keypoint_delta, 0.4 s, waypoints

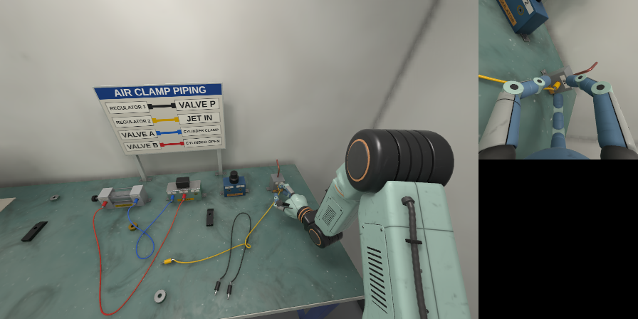R 179 584 530, -33 28 90, 77 -48 43, 30, tips 0 -22 147, 20 11 147, -20 12 146. Base. Head -7 38. Camera 1522, 0 61 79, 100 0 0

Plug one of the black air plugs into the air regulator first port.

R504495490430510426402511456t500500500i500500500m500500500 B500500500
